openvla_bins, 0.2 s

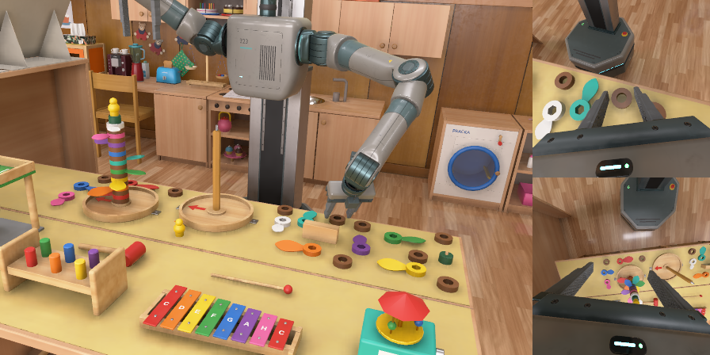R -409 -470 1492, -3 92 39, 84 23 -49, 128. L 222 111 1404, -11 50 86, 99 0 12, 59. Base. Camera 639, 4 -93 -37

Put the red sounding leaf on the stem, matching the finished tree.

126 148 132 131 173 140 255 128 131 129 128 128 128 117 128 128 128
